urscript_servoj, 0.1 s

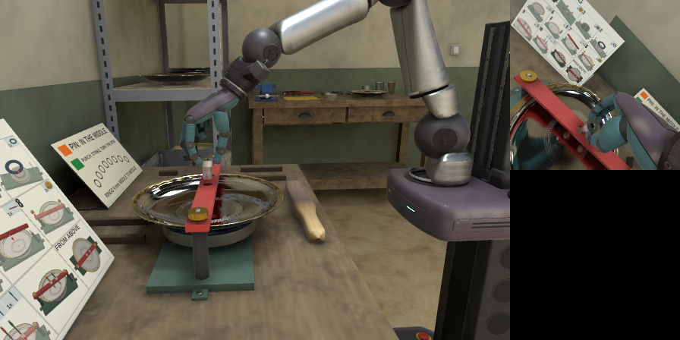R joints 20 21 37 97 -26 29 19, 592 104 969, 2 0 -100, 98 18 2, 20, tips 15 28 124, 24 63 125, 6 63 126, -10 43 56, -22 41 51. Torso joints 570. Base. Camera 530 814 1147, -5 -96 -28, -100 5 -1
servoj([0.3537, 0.3604, 0.6439, 1.6955, -0.4569, 0.5148, 0.3275])
rq_move(202)
set_thumb([0.015, 0.028, 0.124])
set_index([0.024, 0.063, 0.125])
set_middle([0.006, 0.063, 0.126])
set_ring([-0.010, 0.043, 0.056])
set_little([-0.022, 0.041, 0.051])
set_torso([0.570])
set_base([0.000, 0.000, 0.0000])

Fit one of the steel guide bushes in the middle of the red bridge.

servoj([0.3377, 0.3704, 0.6256, 1.7109, -0.4767, 0.4882, 0.3471])
rq_move(242)
set_thumb([0.016, 0.042, 0.120])
set_index([0.023, 0.057, 0.123])
set_middle([0.006, 0.055, 0.123])
set_little([-0.021, 0.041, 0.052])
set_base([0.000, 0.000, -0.0002])
